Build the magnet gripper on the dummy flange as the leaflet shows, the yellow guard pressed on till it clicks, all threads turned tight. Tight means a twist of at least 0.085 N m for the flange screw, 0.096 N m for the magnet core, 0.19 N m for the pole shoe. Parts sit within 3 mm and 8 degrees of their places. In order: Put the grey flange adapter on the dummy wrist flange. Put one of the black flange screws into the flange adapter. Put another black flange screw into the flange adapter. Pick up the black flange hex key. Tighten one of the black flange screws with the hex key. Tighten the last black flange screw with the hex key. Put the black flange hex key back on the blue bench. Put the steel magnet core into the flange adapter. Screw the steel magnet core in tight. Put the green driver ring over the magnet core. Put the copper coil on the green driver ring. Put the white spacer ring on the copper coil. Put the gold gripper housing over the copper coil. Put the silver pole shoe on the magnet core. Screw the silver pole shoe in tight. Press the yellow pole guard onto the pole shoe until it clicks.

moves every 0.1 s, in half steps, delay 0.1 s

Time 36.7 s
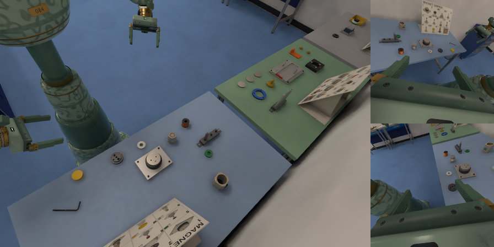C554 R399651344566549557566499424110e314586351 L464633454506545411401489488110e396579519

hold
R505488491481492485500 L508492496503508477500
R513470480452478464500 L519478489508522442500
R517458473434470452500 L527468486513532420500
R519454469429468451500 L528468484514534416500
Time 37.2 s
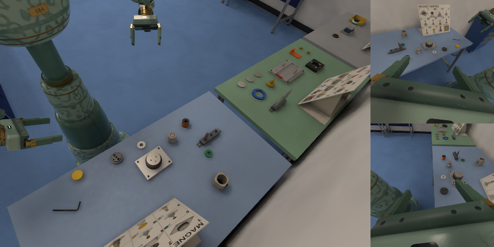C554 R401645340570550551571462440110e312586353 L467629452510546412403526502110e395580517

R519454469427466454500e496504517 L528468484516534416500e489518468
R519456469425466455500 L528468484518532417500
R519456469424466457500 L530468485518534417500
R519456469425466460500 L528468487520536418500
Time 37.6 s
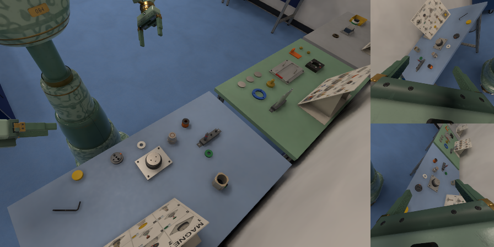C554 R405635333575552541559419494110e311587356 L474622449518548414442576530110e393584510

R519454469422466463500 L528466484522536418500e501512473
R519454469421466464500 L528466484525534418500e503512471
R519456469420466469500 L530468485527536419500e506510477
R518456468419466470500 L528468487530536421500e511510480
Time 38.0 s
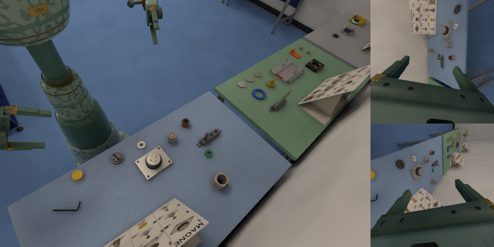C554 R410626326580553530530423556110e312587357 L480615445526549417508585553110e394586505

R519454469418464475500 L530466485531536423500e511508480
R519454469416464476500 L528466484531536423500e514506483
R518456468417466479500 L528468484533538424500e516506487
R517456470416466484500 L527468486535538425500e519506489
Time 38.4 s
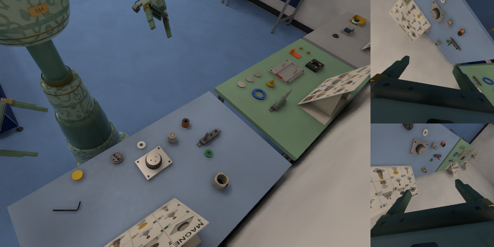C554 R414616319583553518498471596110e314588357 L486607442533551421566548558110e397588501

R517454470415464488500 L528466487537538425500e520504491
R517454470416464489500 L528466487539538426500e523500493
R519456469417464492500 L530466485541538427500e525500497
R518454468414462495500 L528466484542540429500e528498500
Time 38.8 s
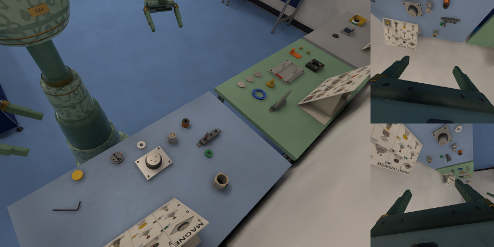C554 R418606313584555506470535589110e315587353 L492600439540552425591486539110e402588500

R517454470414462498500 L527466486544540430500e532496502
R517454470415462501500 L528466487545540431500e533494506
R517454470415462503500 L528466487547540432500e537494509
R516454467415462506500 L528466487548540434500e540490511
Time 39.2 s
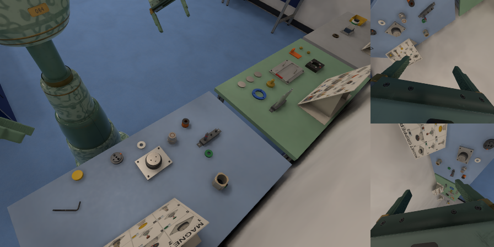C554 R421596306583556495450578537110e316585344 L498593435546554430574433498110e410587501

R517454470416462509500 L530466485550540435500e543486514
R517454470416462512500 L528464484551542436500e546482516
R517454470418462516500 L527464486553542437500e547480518
R517454470418462519500 L528464487553542437500e550478517
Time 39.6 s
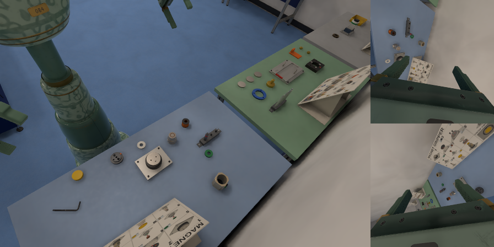C554 R425586299581557483441575469110e318579333 L505586432552556435527417451110e420583505

R515454468418460522500 L528464487555544439500e553472520
R515454468420460523500 L527464486556542443500e556466520
R515454468420460526500 L528464484558542444500e559462516
R515454471423460528500e517454447 L528466484558544444500e557460515
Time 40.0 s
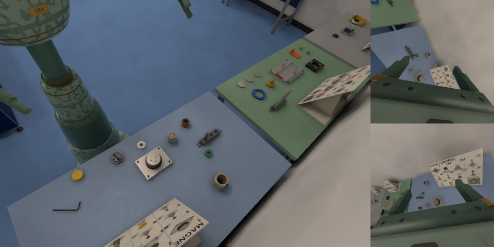C554 R429576292577557472450527418110e320570320 L511578429558557442472447420110e433576509

R510466478444472522500 L527464486560546445500e557458512
R503484490475488508500 L525464484560544448500e555456508
L519474489543532463500e539466506
R499498502500500500500 L507486498518514484500
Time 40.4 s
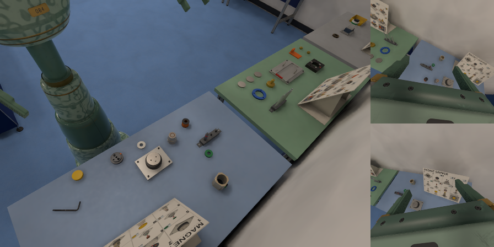C554 R430572289575557467460500408110e322565315 L516572426562558447436498423110e444567510

R499500502
L497498500500500500500
hold
hold
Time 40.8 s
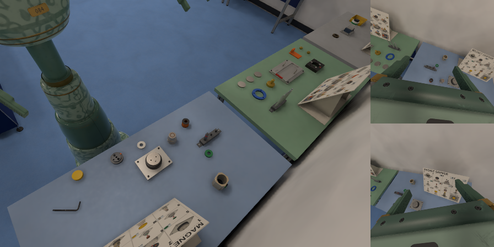C554 R430572289575557467460500408110e322565315 L516571426562558447435500424110e445567510

L500500500 B500501499
B503508492
B508520479
B513532466
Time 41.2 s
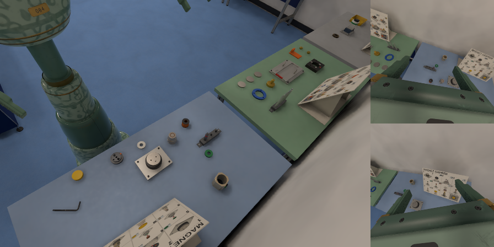C554 R428572289574557465457500410110e322565319 L518571423561557445433501426110e451567511

B518542456
B521549449
B522552444
B522551445
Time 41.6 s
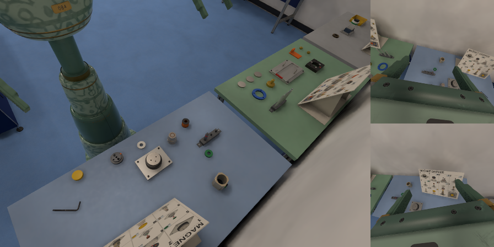C554 R427571294568557454444500417110e325565339 L537572413552558437423500437110e481567509

B520547450
B516539459
B512529470
B507517483
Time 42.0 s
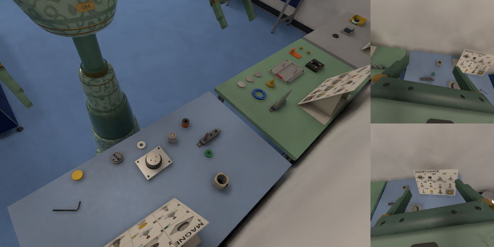C554 R426572297561557446434500425110e330565354 L550572401543558431415500447110e506567503

hold
hold
hold
hold
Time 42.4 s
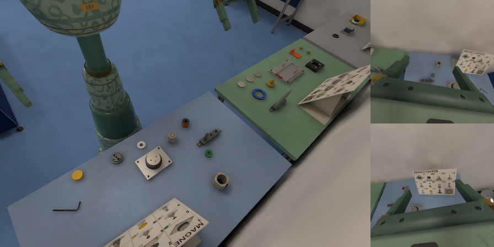C554 R424572296561557445433500425110e330565356 L549571400543558430415500448110e508567503

hold
hold
hold
hold
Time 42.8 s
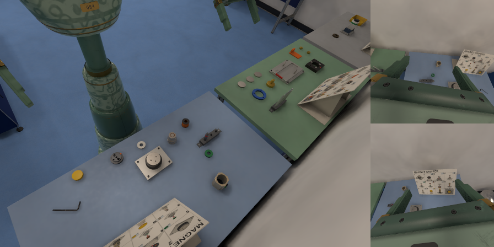C554 R426572297561557445433500425110e330565356 L550572400542558430415500448110e508567503

hold
hold
R502500501 L502502501
R502506501e492494493 L502506501e508494507
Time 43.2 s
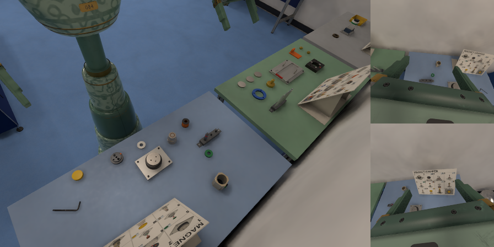C554 R425572297561557445433500425110e330565356 L549572400543558430415500448110e508567503

R499512502e486490486 L500512500e517490513
R497518501e484494485 L498516499e518494513
R498524499e486502486 L498522499e517502513
R500530500e488510487 L500528500e515510512
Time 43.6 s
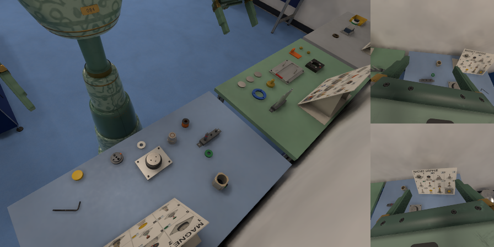C554 R425576297561557445433500425110e327565353 L549576400543558430415500448110e511566505

R502536501e490516488 L502536501e514516509
R501542503e489520489 L500542500e513520511
R497548501e490524492 L498546499e511522511
R498550499e491528495 L498548499e507526509
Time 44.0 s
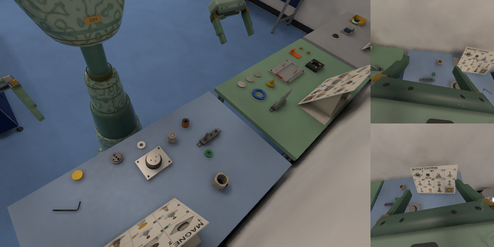C554 R425586297561557445433500425110e325569351 L550585400543558430415500448110e514570507

R498546499e494528493 L499546502e506528507
R500538500e496528494 L500540500e506528507
R501538503e496528494 L500536500e507528505
R499538502e496530494 L500538500e505530504
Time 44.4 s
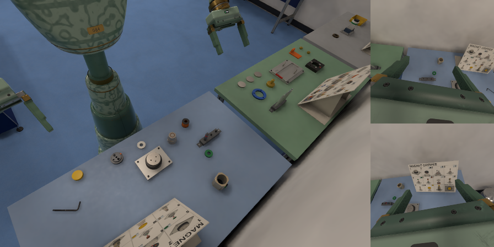C554 R425595297561557445433500426110e324575350 L550595400543558431415500448110e515576508

R499540502e498532495 L498540499e505532504
R500540500e498532495 L498540499e505530504
R500538500e498530495 L500538500e505530504
R498538499e498530495 L500536500e505530504
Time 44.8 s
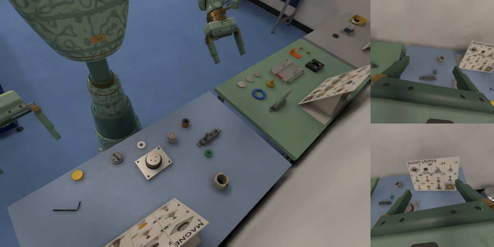C554 R425604297561557445433500425110e323582349 L550604400543558431415500448110e517583508

R500540500e497532497 L499540502e503532503
R500536500e498532495 L499536502e503532503
R499538502e498532495 L500538500e503532503
R499540502e497532497 L498540499e504532501
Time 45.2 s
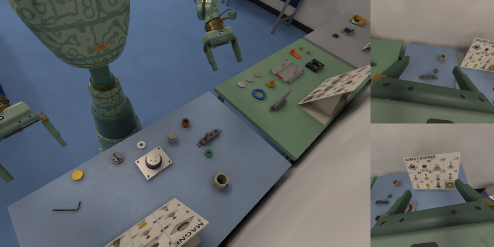C554 R425613297561557445433500425110e323589348 L550613400543558431415500448110e518590509

R500540500e497532497 L500540500498502499500e503532503
R500538500e500532496 L500538500e503532503
R499538502e499534497 L500538500500500500500e504532500
R499538502e499534497 L500538500e504532500
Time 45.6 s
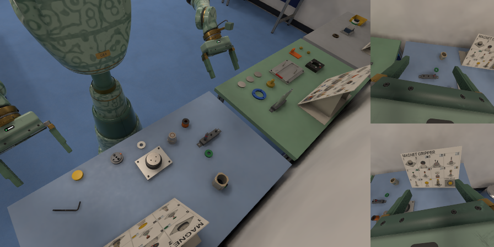C554 R425622297561557445433500426110e323597347 L550621400542558430414500448110e518598509

R500538500e498532495 L499538502e504532501
R500538500e498532495 L497538501e504534501
R500538500e498534495 L500538500e504534500
R500542500e499536497 L500540500e504534500
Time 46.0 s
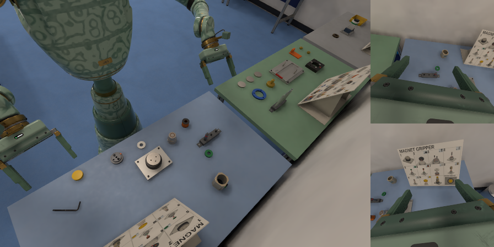C554 R425630296561557445433500426110e322604346 L550630400542558430415500448110e519605509

R500540500e499534497 L500540500e504532500
R499538502e498532495 L500538500e504532500
R499540502e498534495 L500540500e504534500
R498540499e498534495 L498540499e504534500
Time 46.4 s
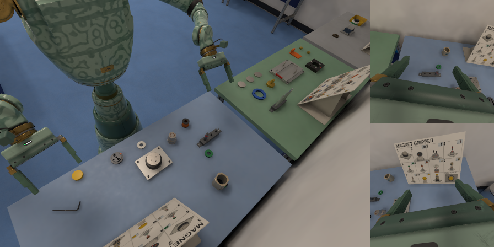C554 R425639297561557445433500426110e322611345 L550639400542558430415500448110e520612510

R500540500e500534496 L500540500e504534500
R500540500e500534496 L500540500e504532501
R500538500e500532496 L499536502e506530502
R500536500e498532495 L499536502e506532500
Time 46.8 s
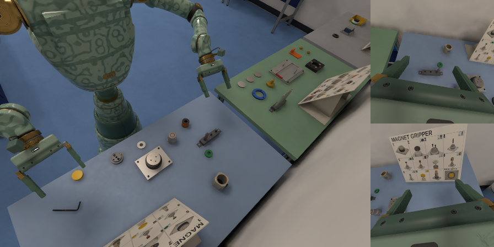C554 R425648296561557445433500426110e322619344 L550648400542558430415500448110e521620510

R499540502e498534495 L500540500e506534500
R499542502e498534495 L500542500e506534500
R500542500e500534496 L500542500e506534500
R500538500e500532494 L500540500e506534500
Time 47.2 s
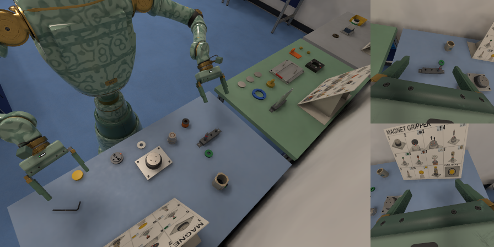C554 R425657297561557445433500426110e321626343 L550657400542558430415500448110e523627510

R500540500e498532493 L500540500e506534500
R500544500e498534495 L500542500e506534500
R500540500e498532495 L500540500e506530500
R497534501e498528493 L497534501e508526501
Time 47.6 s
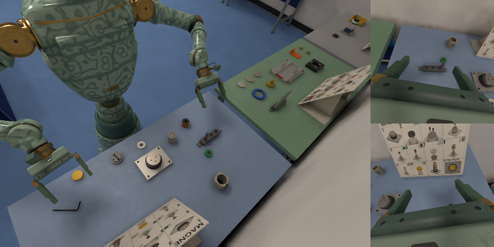C554 R425666296561557445433500426110e321633342 L550666400542558430415500448110e524634510

R497526501e496526492 L497526501e508526501
R500518500e498518493 L500518500e506518500
R500514500e500508496 L500512500e504508500
L499508502e502502501
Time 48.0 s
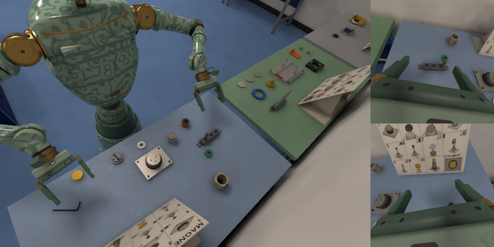C554 R425671296561557445433500426110e321637340 L550671400542558430415500448110e526638510

L497504501
hold
hold
hold
L482504491501506498500
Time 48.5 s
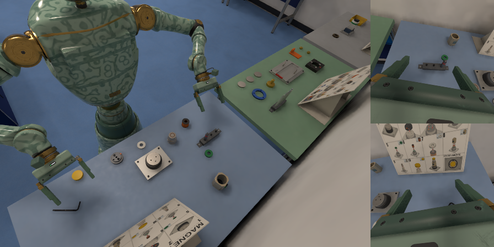C554 R425671296561557445433500426110e321637340 L549671400542558430415500448110e526638510

L458510480501512498500
L429516462498520499500
L403520451498526499500
L390522446500530500500
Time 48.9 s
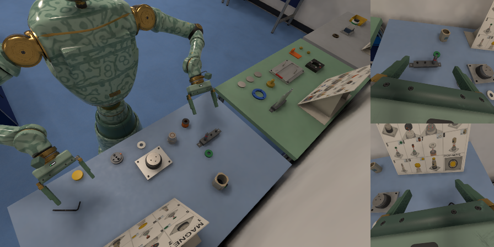C554 R425671297561557445433500426110e321637340 L535675392533557425408500460110e525645505

L389522443500532500500
L389524443500532500500
L388524445500532500500
L387524447500532500500e479554441
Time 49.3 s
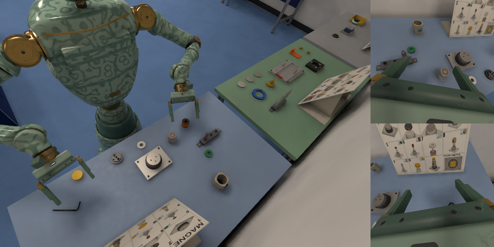C554 R425671297561557445433500426110e321637340 L510680380514557419401501483110e523656493

L389524448498530499500
L389524448499530502500
L387522447499532502500
L389522450500532500500
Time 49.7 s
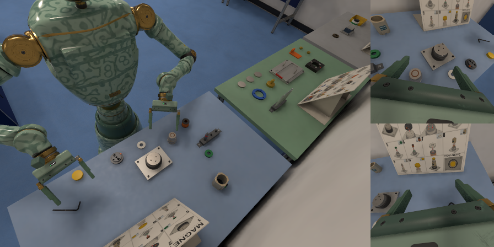C554 R425671296561557445433500426110e321638340 L486685368495557418400500507110e517666478

L389524450500532500500e467530430
L389524450500532500500
L389524450500532500500
L390522450499530502500
